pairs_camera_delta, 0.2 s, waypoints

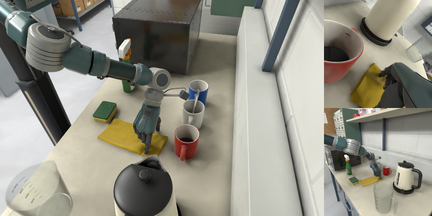R -36 114 761, 2 71 70, -37 66 -66, 63, tips 15 -8 124, 15 96 126, 6 44 74, -10 40 66, -22 39 60. Camera 621, -1 -73 -69

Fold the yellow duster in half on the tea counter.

position x=+1 y=-1 z=+8 rotation rx=+1.2 ry=+0.1 rz=-0.3 grip=-4 thumb thumb_x=+0 thumb_y=+0 thumb_z=+1 index index_x=+1 index_y=-8 index_z=+1 middle middle_x=-1 middle_y=+0 middle_z=-1 ring ring_x=+0 ring_y=+0 ring_z=+0 little little_x=+0 little_y=+0 little_z=+0
